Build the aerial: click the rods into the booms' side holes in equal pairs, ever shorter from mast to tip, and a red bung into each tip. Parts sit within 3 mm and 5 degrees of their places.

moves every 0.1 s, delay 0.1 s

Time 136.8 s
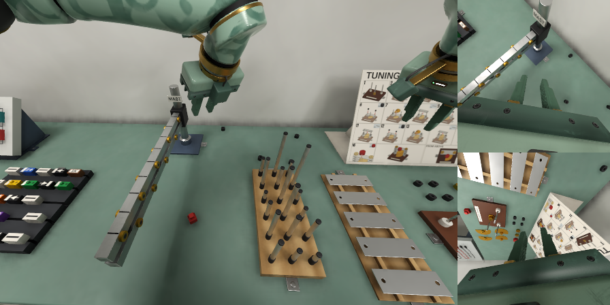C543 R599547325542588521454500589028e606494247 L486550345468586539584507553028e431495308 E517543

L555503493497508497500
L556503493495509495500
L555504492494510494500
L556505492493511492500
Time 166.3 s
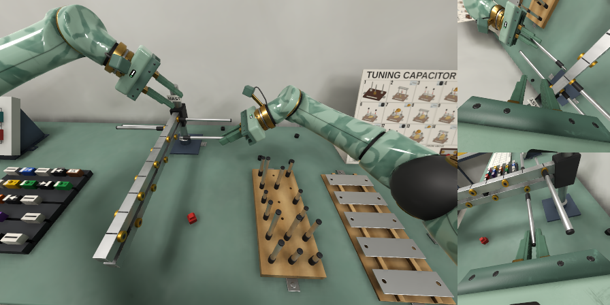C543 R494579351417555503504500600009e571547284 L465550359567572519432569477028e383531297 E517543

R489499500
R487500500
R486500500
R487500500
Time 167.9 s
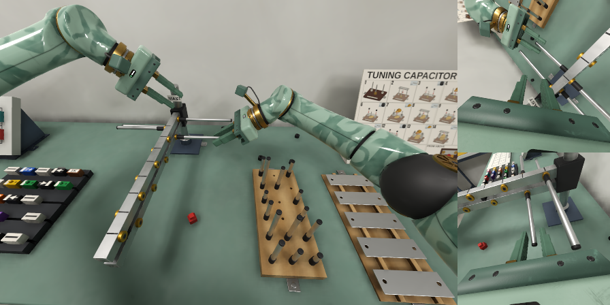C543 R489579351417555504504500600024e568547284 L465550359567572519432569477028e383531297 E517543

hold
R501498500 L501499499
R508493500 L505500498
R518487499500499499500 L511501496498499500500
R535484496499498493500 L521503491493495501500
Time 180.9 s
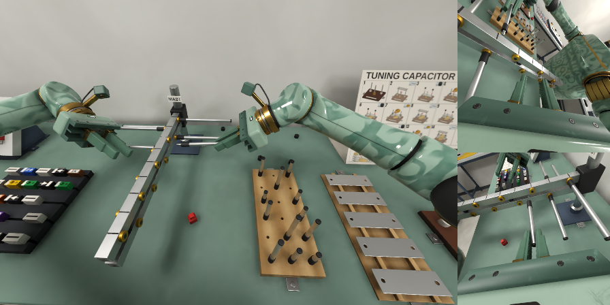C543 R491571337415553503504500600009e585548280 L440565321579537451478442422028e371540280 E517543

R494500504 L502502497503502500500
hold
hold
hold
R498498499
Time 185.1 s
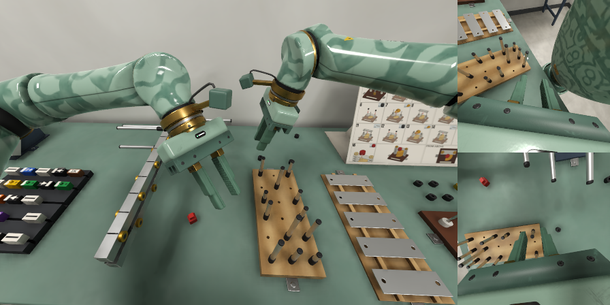C543 R520570336474597503496496600028e581518279 L500562289548571449432494427028e406534314 E517543

L538527481513510507500
L533530481510507505500
L527530482506503502500
L518523485
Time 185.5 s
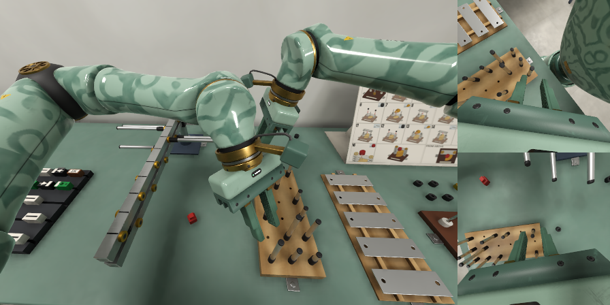C543 R520570336475597503496496600028e580518279 L516572281533584457421500438028e430529321 E517543

L509515490501500500500
L504507495
L501502498
hold
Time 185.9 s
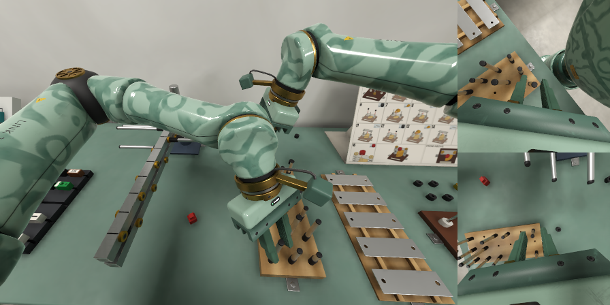C543 R520570336474597503496496600028e580518279 L523581276532586460421501439028e438532322 E517543

hold
L500500499500500500472
hold
hold
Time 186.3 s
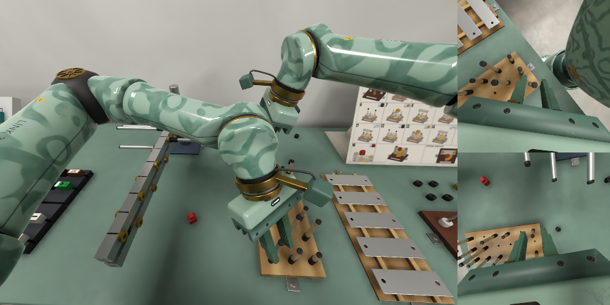C543 R520570336474597503496496600028e580518279 L523581276532586460421501439022e438532322 E517543

hold
L500499500
L500494500
L498489500
L492481505501502500500
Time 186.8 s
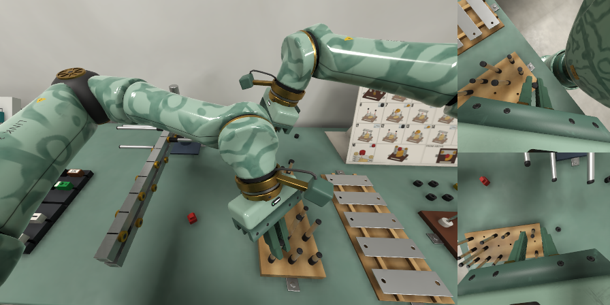C543 R520570336474597503496496600028e580518279 L523580276532586460421501439009e438531322 E517543

L484476511502505500500
L474474516503510499500
L467475518505515498500
L464476520506518496500
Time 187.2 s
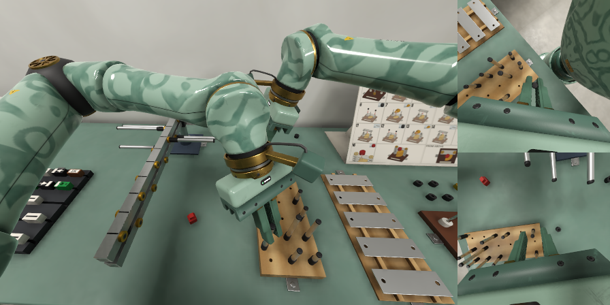C543 R520570336474597503496496600028e580518279 L517572280530587460416503445009e431527321 E517543

L463478519505519495500
L462480520505518493500
R500499499 L461481520504517491500
R501499496500500499500 L460482520504516489500
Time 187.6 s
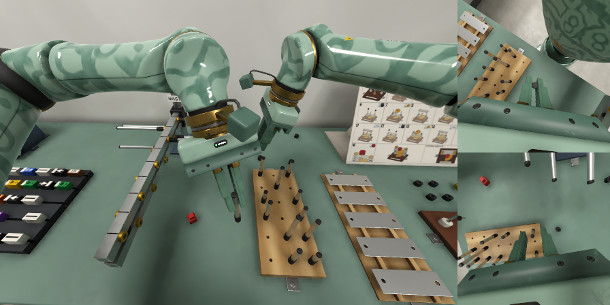C543 R520570336474597503496496600028e580518279 L501562289526588460406514469009e415523316 E517543

R504498490500500497500 L460484521504515487500
R510497476499498492500 L461486520504514487500
R515495464497497486500 L462487519504513486500
R517495459497497482500 L462489519504512485500
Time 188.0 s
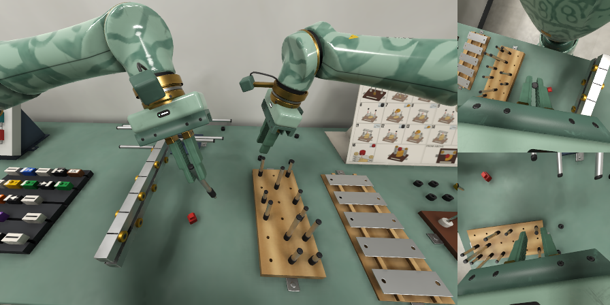C543 R522570331480598502495497600028e583515277 L485555297533585458406533491009e397526308 E517543

R516495459498497481500 L462491519504512484500
R515496461499497481500 L464493518504511484500
R515496462500497480500 L465495518504510483500
R514497462501497480500 L466497517504509483500
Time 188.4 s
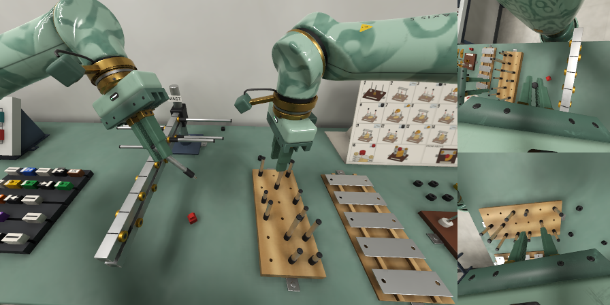C543 R528568317502600499491501600028e583504272 L471551305543579457414551507009e384530297 E517543

R512498463502498480500 L466498516504508483500
R511500465502498480500 L468500516505507483500
R510502467502499480500 L470501515505507482500
R508506469503499481500 L471503515505507482500
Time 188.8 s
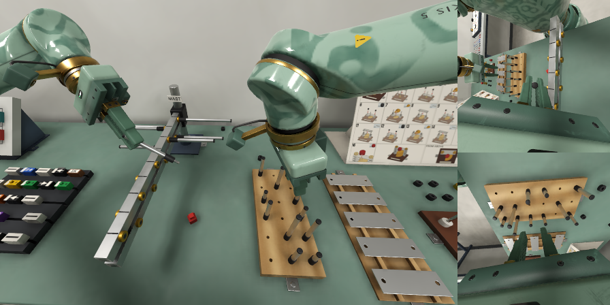C543 R534568300533594503487502599028e578495268 L455550313558568455434572522009e376535288 E517543

R505511473504500482500 L471504514506506482500
R501520483503500487500 L473506513506506482500
R499527491501500492500 L474508513506505482500
R498526497500500497500 L476510513506505482500
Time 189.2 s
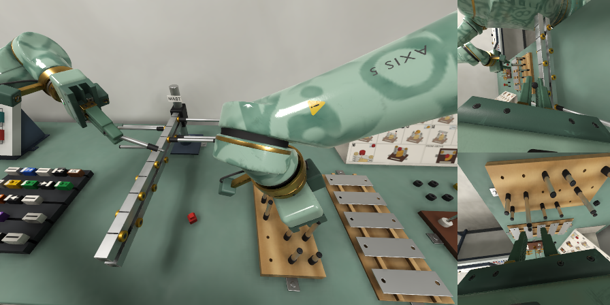C543 R536573289555583508487500599028e567492270 L443552319570554453458584534009e372537282 E517543

R498518499 L477512513507505482500
R498509499 L478515511508504482500
L480518510508503483500
L484526509507503484500
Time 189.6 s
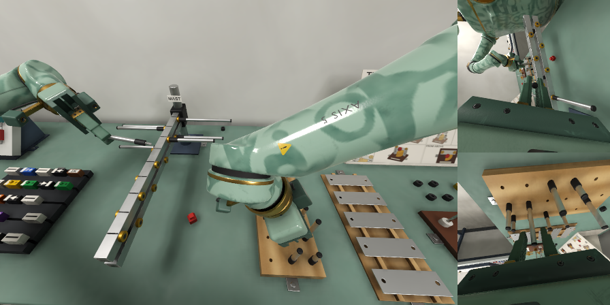C543 R535581288558581508487500599028e563497273 L434556324578540452481589542009e371539281 E517543

L489531508505503487500
L495525505503502492500
L499515502
L501506499501500500500
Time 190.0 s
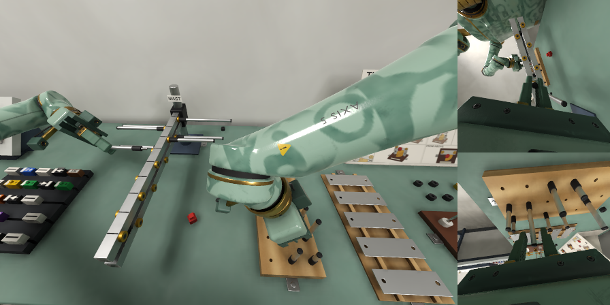C543 R535581288558581508487500599028e563497273 L427568328584526452501587550009e373542284 E517543

hold
hold
hold
L502499500
L505499500
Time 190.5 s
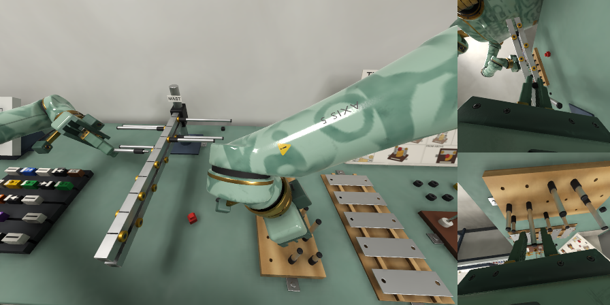C543 R535581288557581508487500599028e563497273 L428570328584526452503586551009e373543284 E517543

L509499500
L512499499
L514500499
L514500499
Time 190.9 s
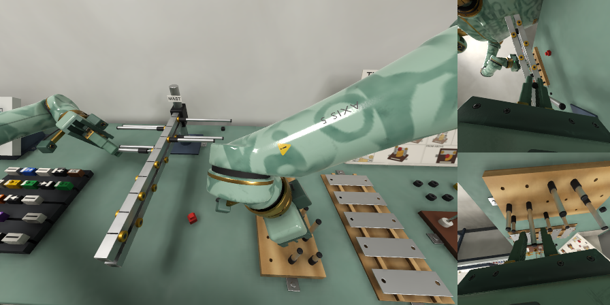C543 R535581288557581508487500599028e563497273 L431570328584526452502586551009e374543285 E517543

L513500499
L514499499
L514499499
L512499499
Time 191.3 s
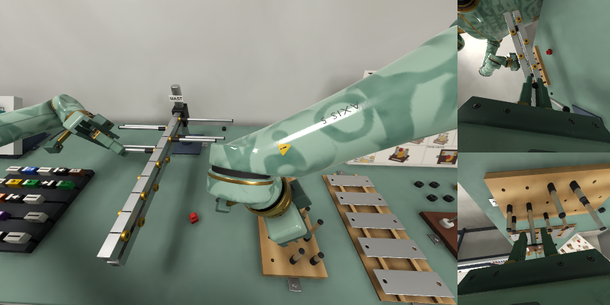C543 R535581288558581508487500599028e564497273 L435570329584526452502586551009e375543285 E517543

L504499499
L497499499
L497499499
hold
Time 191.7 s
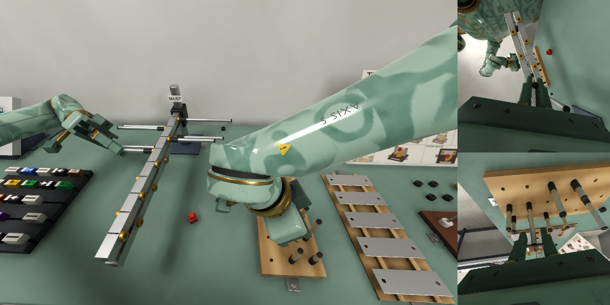C543 R535581288558581508487500599028e563497273 L433570328584526452503586551009e374543285 E517543

hold
hold
R501500499500500500472 L499499500500500500519
hold
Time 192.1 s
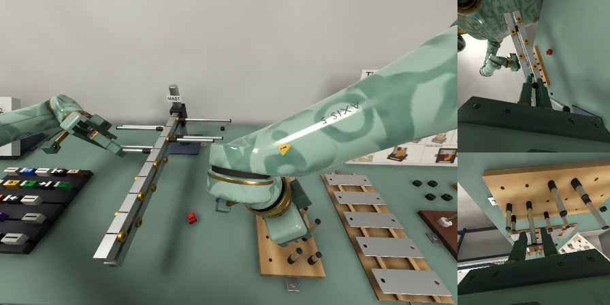C543 R535581288557581508487500599028e563497273 L433570328584526452502586551009e374543285 E517543

hold
hold
R500498500 L499499501
R500493500 L492495507
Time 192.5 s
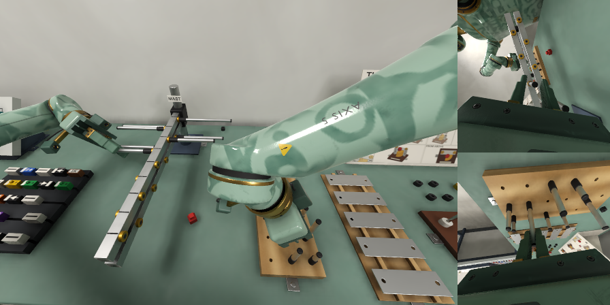C543 R535581288558581508487500599009e563497273 L433570328584526452502586551028e374543285 E517543

R499486500500500501500 L486491514
R498476500501500506500 L484486516501502501500
R496470501502500512500 L488482512502505502500
R491476505503500517500 L499478500504509504500
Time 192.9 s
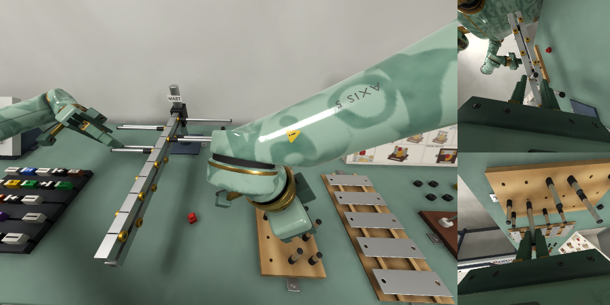C543 R535576288555583508487499599009e566494270 L428567333583526452503586551028e376543288 E517543

R485489509502500519500 L510478488506512506500
R481499513502500519500 L517480479508515508500
R480504514503499519500 L520481473509516508500
R480506514503499520500 L524483468509516507500
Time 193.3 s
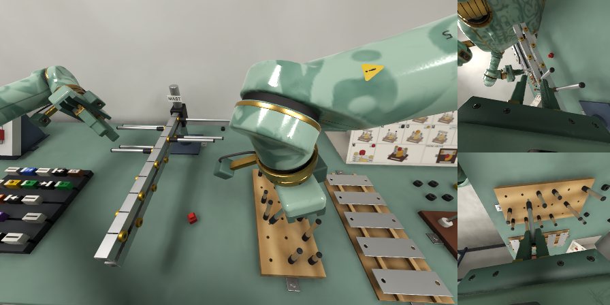C543 R529570292531594511488492599009e578494268 L430558330572537441504582557028e378540291 E517543

R480506515503499520500 L526485465510515506500
R480505516503499520500 L529486462512514506500
R479505516503499520500 L530487459513513506500
R479505516503499520500 L531488457514511505500
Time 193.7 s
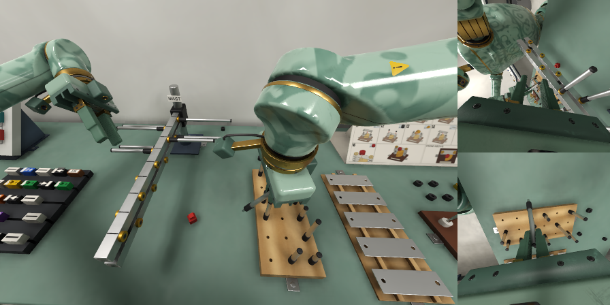C543 R520572299503599515490485598009e587504270 L441552315553554435510573568028e377537290 E517543

R478506517502499520500 L532489456514509504500e500492500
R478505518502498520500 L532491456514506503500e501489500
R478504518502498520500 L531493458513504502500
R477504518502499521500 L524494465509502501500
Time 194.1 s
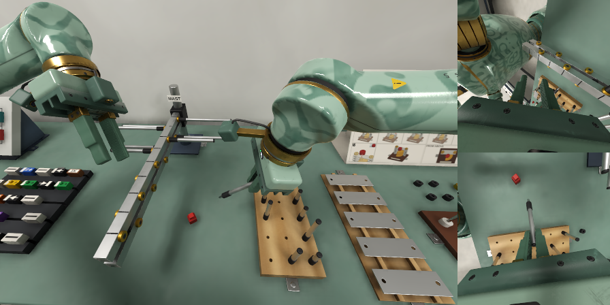C543 R511574306475595518493480598009e593516272 L454548297540571442515558580028e377534290 E517543

R477505519502499521500 L516496476505500500500
R477504520502498520500 L507498489
R476503520502498520500
R475503520502498520500
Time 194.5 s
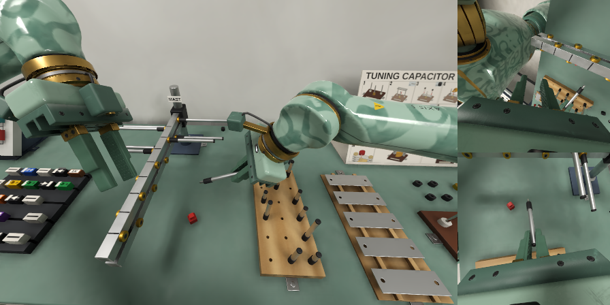C543 R503576314451585520497476597009e596532274 L461547287538577448516549585028e378532291 E517543

R474503520501498520500
R472504521501498520500
R472505520501498518500
R478506514501499511500
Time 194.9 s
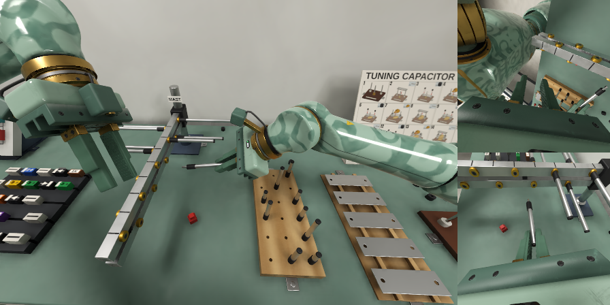C543 R493577323428567519501474597009e593548276 L462547287539576448516550585028e378533291 E517543

R485506507500500505500
hold
hold
hold
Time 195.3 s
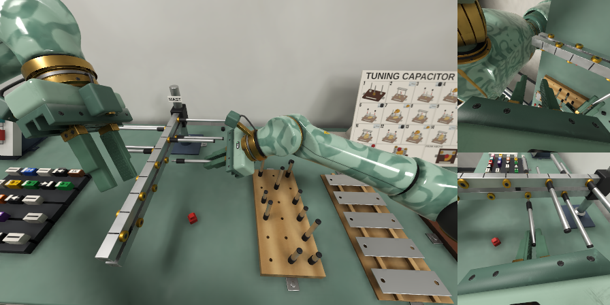C543 R485580328419556518504474597009e589555277 L462547287539576448516550585028e378533291 E517543

R497499500
R494498500
R490499500
R488499500
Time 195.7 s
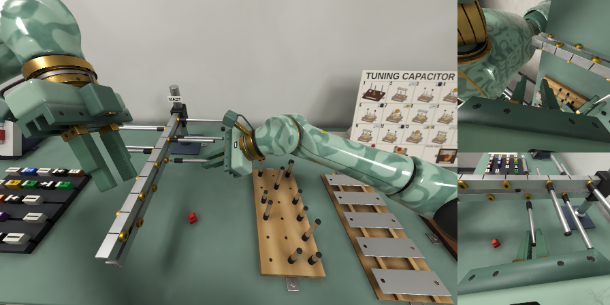C543 R483580328419556518504474597009e588555277 L462547287539576448516550585028e378533291 E517543

R486499500
R485500500
R487500500
R485499500
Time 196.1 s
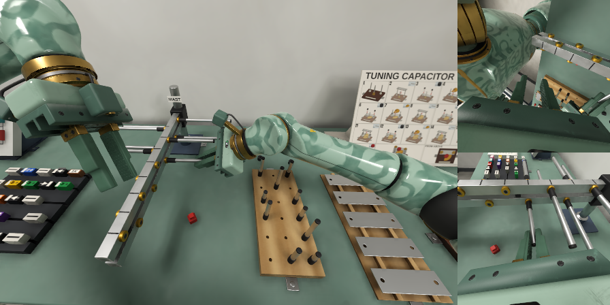C543 R478580329419556518504474597009e583554279 L462547287538576448516550585028e378533291 E517543

R485499500
R487500499
R494500499
R501499499
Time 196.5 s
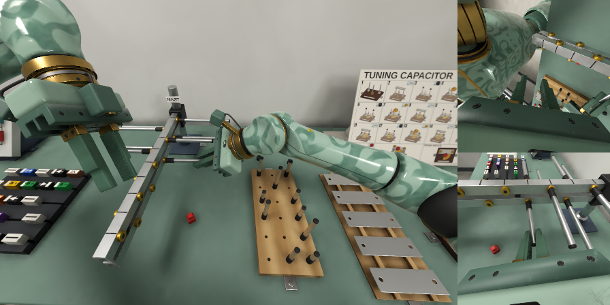C543 R478580329420557518504475597009e582554280 L462547287538576448516550585028e378533291 E517543

R502499499
hold
hold
hold
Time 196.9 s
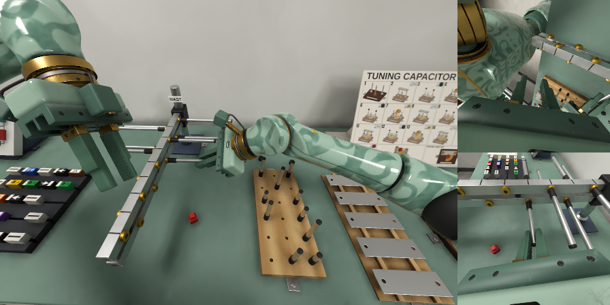C543 R479580329420556519504474597009e584554279 L462547287539576448516550585028e378533291 E517543

R500499499501499500519
hold
hold
hold
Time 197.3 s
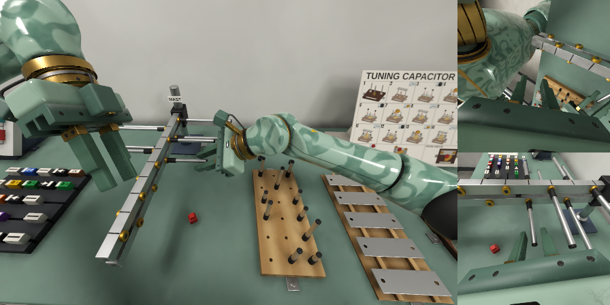C543 R479579329419556518504474596028e584554279 L462547287539576448516550585028e378533291 E517543

R502499499
R508494498
R515489496500500497500
R519488495501498491500
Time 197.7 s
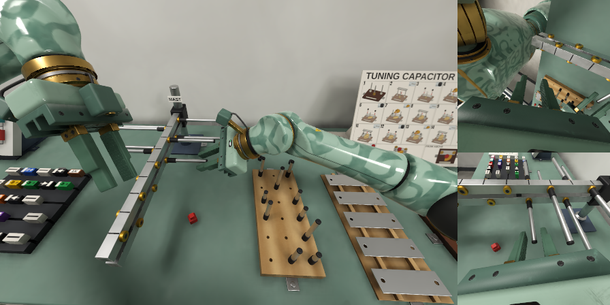C543 R482578328420557518504474596028e585554279 L462547287539576448516550585028e378533291 E517543

R520489496501496485500
R518491498502496482500
R516492499502497481500
R517494496502498480500
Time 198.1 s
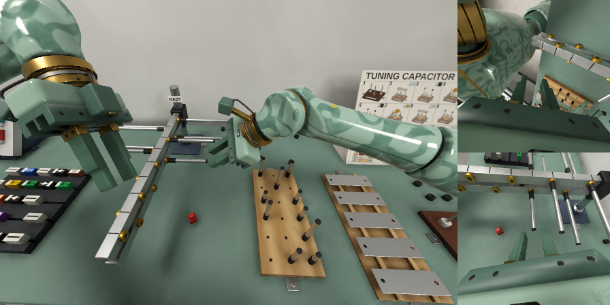C543 R489574327430570517495472596028e588542279 L462547287539576448516550585028e378533291 E517543

R517496492502499481500
R512497491501500487500
R508498493500500492500
R504499496
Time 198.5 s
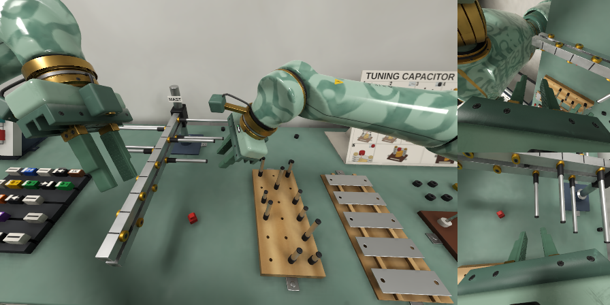C543 R495572324451585518486472595028e586529279 L462547287539576448516550585028e378533291 E517543

R501500498500500499500
hold
hold
B500499501
